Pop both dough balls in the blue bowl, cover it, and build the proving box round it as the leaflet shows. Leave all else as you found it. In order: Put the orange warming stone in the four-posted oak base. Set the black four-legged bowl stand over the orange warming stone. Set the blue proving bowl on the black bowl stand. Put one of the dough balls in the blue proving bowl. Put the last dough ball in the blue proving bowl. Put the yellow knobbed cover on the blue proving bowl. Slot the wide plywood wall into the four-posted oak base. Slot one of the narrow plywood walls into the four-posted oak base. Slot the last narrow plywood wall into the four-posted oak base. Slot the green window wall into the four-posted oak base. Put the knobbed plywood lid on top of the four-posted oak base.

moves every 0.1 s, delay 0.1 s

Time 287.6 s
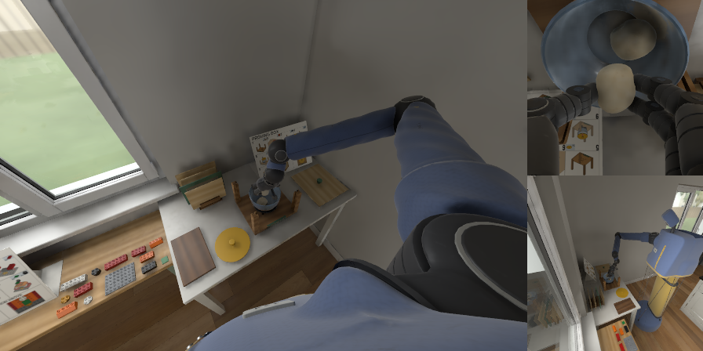C547 R501690401486589543405500468031t500473677i515527678m485526678e615574381 E477547

R497529507e499515497
R498525507501500500500e499512498
R498520504e500511498
R498513502e501508498
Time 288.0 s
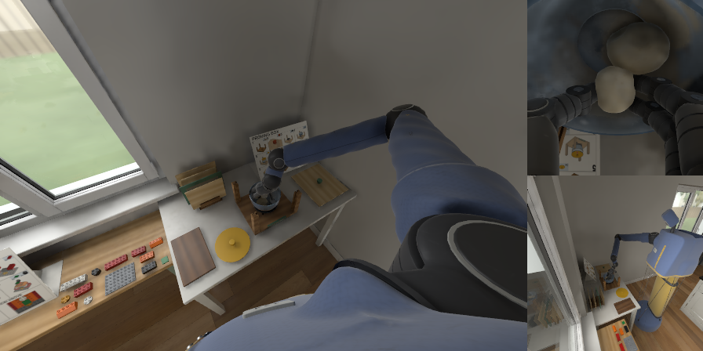C547 R500703405486589543405500469031t500473677i515526678m485526678e613580381 E477547

R499506500e502504498
R500502498e503502498
Re503502498
hold
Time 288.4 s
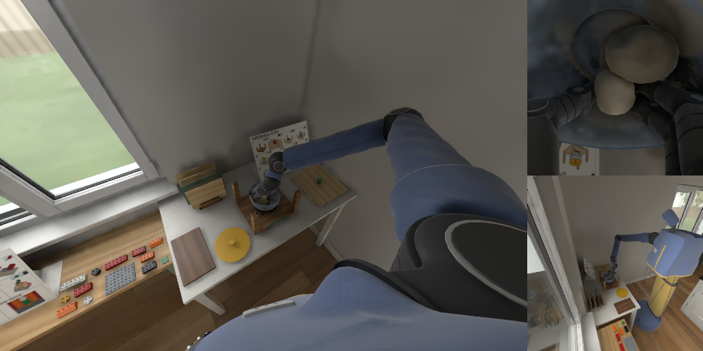C547 R500705406486589543405500469030t500473677i515526677m485525678e613581381 E477547

hold
Rt500500499i500501500m500501500
R499499498t500494500i500506501m500506501
R499498498t500490500i500509500m500510500
R499496497t500491500i500509500m500509500
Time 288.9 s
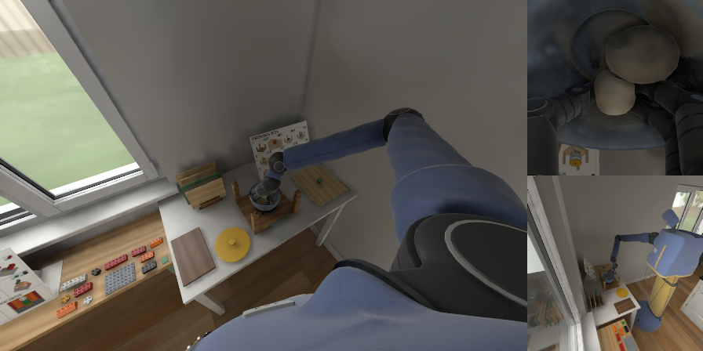C547 R500705406486589543405500469037t500469676i515529678m485529678e613581381 E477547

R500486495i500507500
R502474492
R503462488i500501500e509482500
R504454484i500499500e508476501
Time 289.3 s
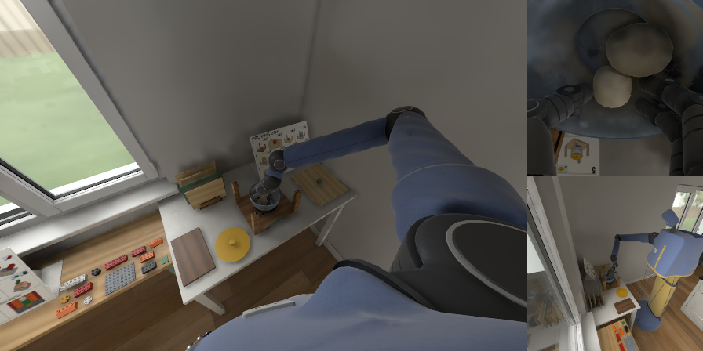C547 R501698403485589543405500468052t500462676i515537678m485536678e615576381 E477547

R501450484499499499500e505473503
R496452482e498474506
R485465473498498499500
R474478463497497498500
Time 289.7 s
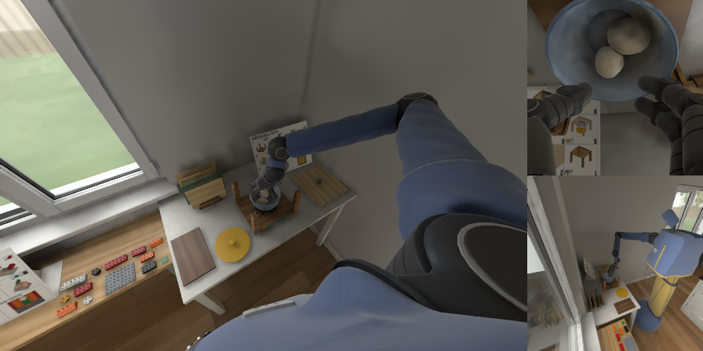C547 R500678397485589543406499467051t500462676i515536678m485536678e613566383 E477547

R468488456497496498500e454494520
R467493454496496498500e445480522
R467495453496495498500e436465522
R468494454496495497500e436472520
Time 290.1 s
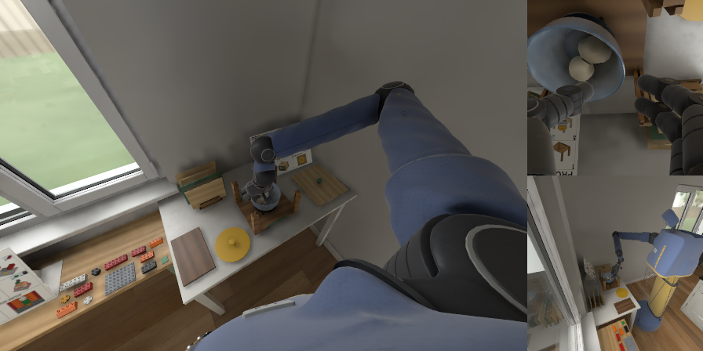C547 R488674378484591537408499461051t500462676i515536678m485536678e589558393 E477547

R469495454496495497500e442490514
R469496454496495498500e445498509
R469500454496495498500e444502507
R469505455496495498500e443504504
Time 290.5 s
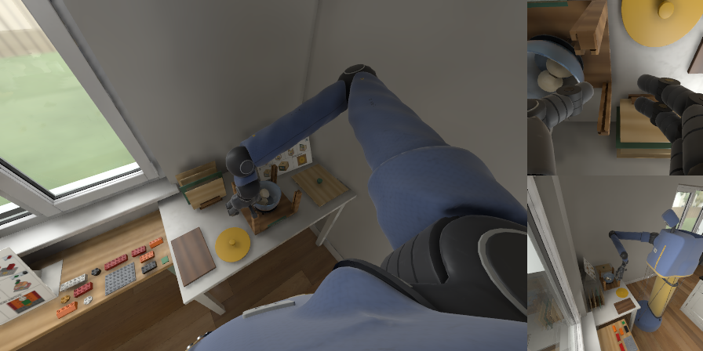C547 R475673359484594531411500454051t500462676i515536678m485536678e562555398 E477547

R472516460496495498500e449507501
R478529468496496497500e462520499
R486541479496496498500e486534497
R493548489497496499500
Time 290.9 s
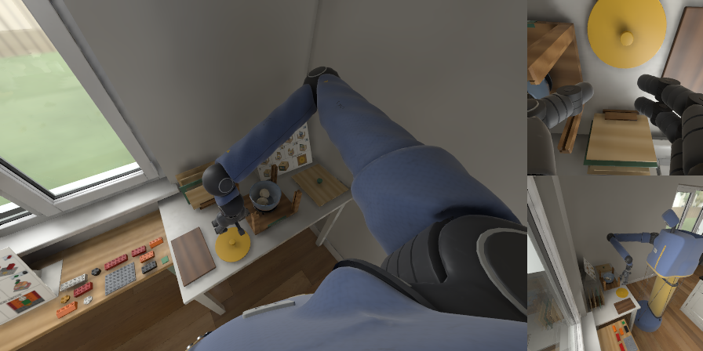C547 R465682344485596525414501448051t500462676i515536678m485536678e543563398 E477547

R498550496498497499500
R500547498498498500500
R500537499e516530495
R500526499
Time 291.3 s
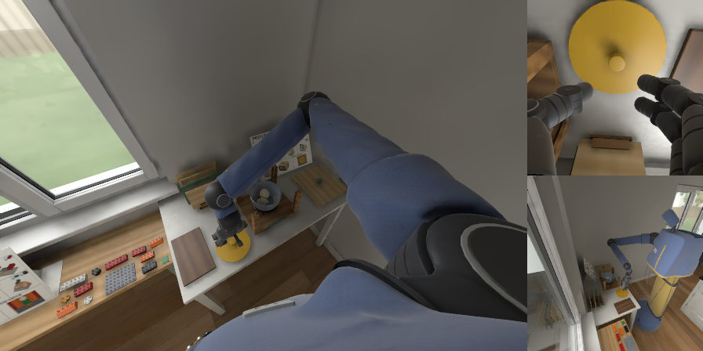C547 R464703342486597521416500445051t500462676i515536678m485536678e545579395 E477547

R499513499
hold
hold
hold
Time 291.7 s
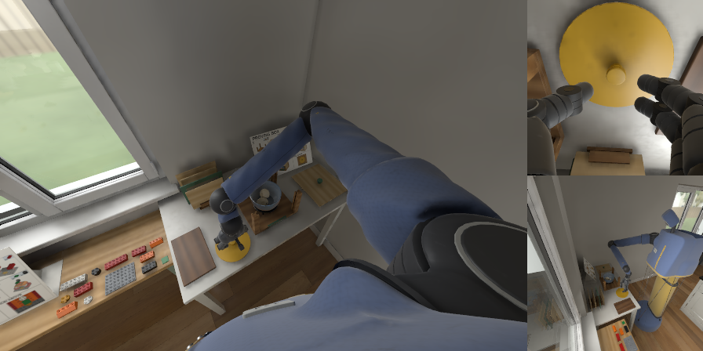C547 R464709342486597521416500445051t500462676i515536678m485536678e547582395 E477547

hold
R500510500t500501500m500499500
R500520500t500503500i500498500m500498500
R500524500t500501500i500500501m500499500
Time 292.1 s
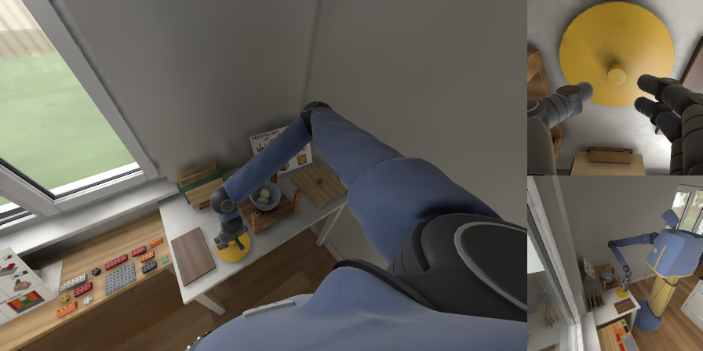C547 R464713343486597521416500445050t500463676i515535678m485535678e548585394 E477547

R500521499t500502500i500498500m500498500
R500513499t500502500i500498500m500498500e503506498
Rt500503500e502499500
R500500499501500499500i500498500m500498500
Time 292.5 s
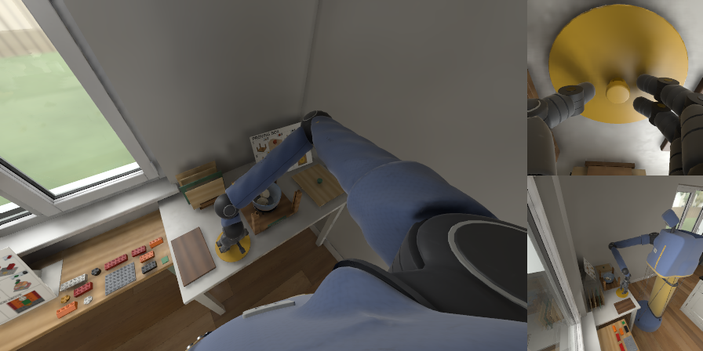C547 R464719343485597521416499445046t500465676i515534678m485534678e548588393 E477547

Rt500502500i500497500m500498500
Rt500499500i500499500m500500501
Rt500503500i500497500m500496500
Rt500511500i500489500m500488500
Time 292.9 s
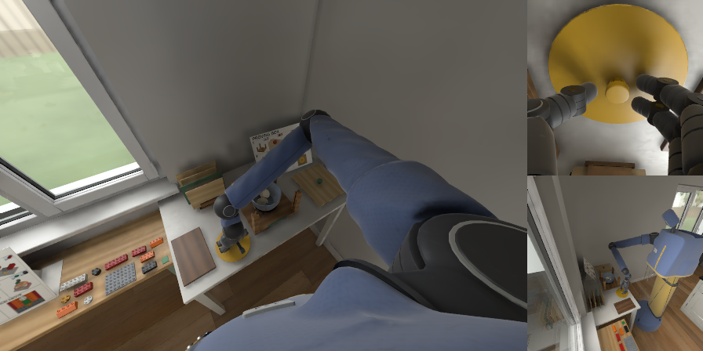C547 R464719343486597522416500445044t500467676i515534678m485532678e548589393 E477547

Rm500487500
Rt500511501i500489501m500488500
Rt500504501i500489501m500494500
Rt500504498i500498499m500496498
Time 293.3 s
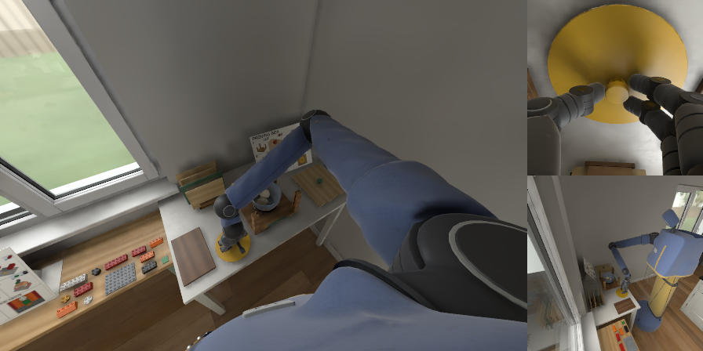C547 R464719343486597521416500445022t500478677i515524678m485520679e547588393 E477547

Rt500516492i500492496m500487494
Rt500527486i500484492m500478490
R500497499t500529485i500481492m500476489
R499486499t500527488i500483494m500477491
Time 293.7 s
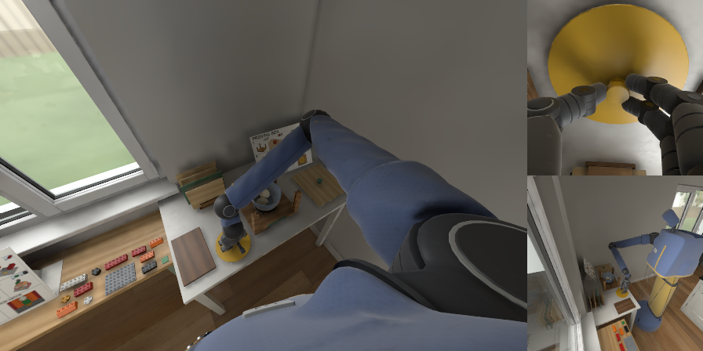C547 R464719343486597522416500445017t500480675i515521676m485519678e547589393 E477547

R499472499t500521491i500487496m500481493
R499458498
R500448498500500500500m500480492e498463507
R500443499t500523489i500484494m500477491e498457507
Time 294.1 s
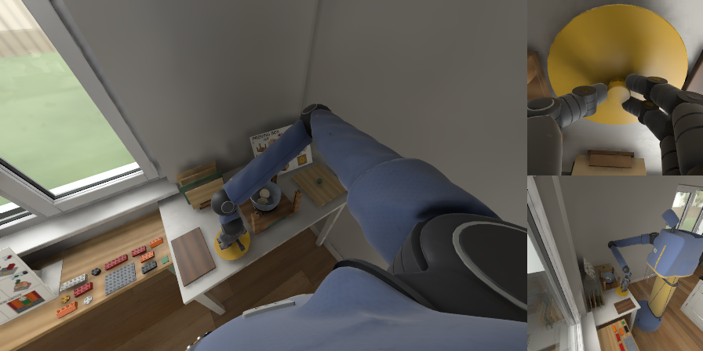C547 R464706343486597522416500445017t500481675i515521677m485520678e546578396 E477547

R500442499t500526487i500481493m500475489e498455506
R501442500t500527487m500474489e501454505
R501442502e505453504
R505443506e514452503
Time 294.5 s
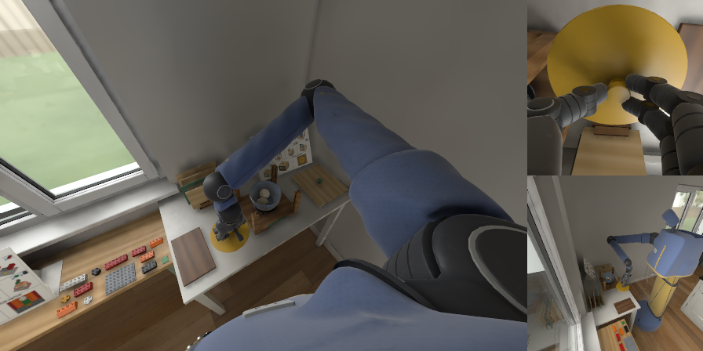C547 R465682343485596522416500445017t500481675i515521677m485520678e546558398 E477547

R509447512
R518459524
R526473535e565477496
R531488542e566475492
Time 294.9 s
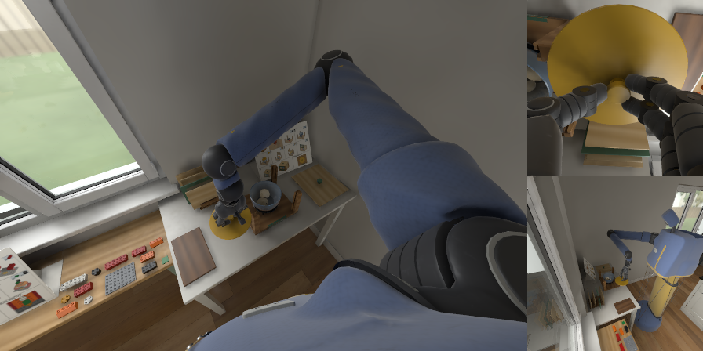C547 R472662354486597522416500445017t500481675i515521677m485519678e563543398 E477547

R532498544e565482489
R532504545e567498487
R532506544e567513485
R532507544e567518482
